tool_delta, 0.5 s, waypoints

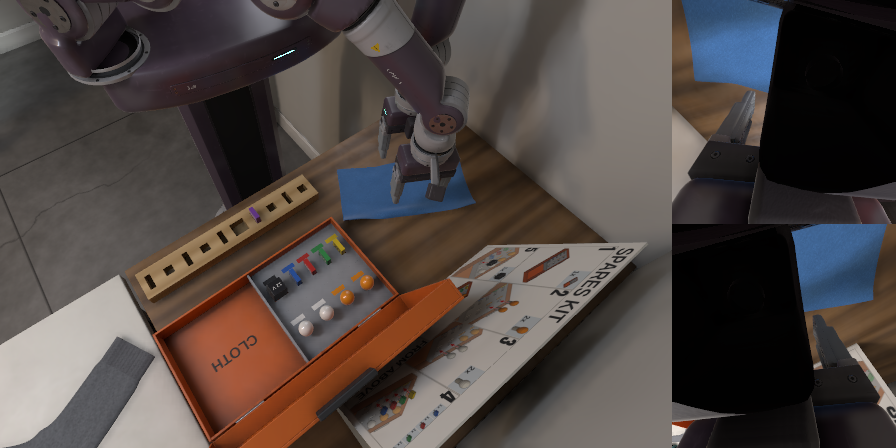R 157 633 415, 0 100 0, 99 0 15, 72. L 139 633 525, 0 100 -1, -99 0 -17, 72. Base. Camera 710, 0 88 48, 100 0 0

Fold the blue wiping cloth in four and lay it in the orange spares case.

R502504563 L506496563500500500500 B500500500
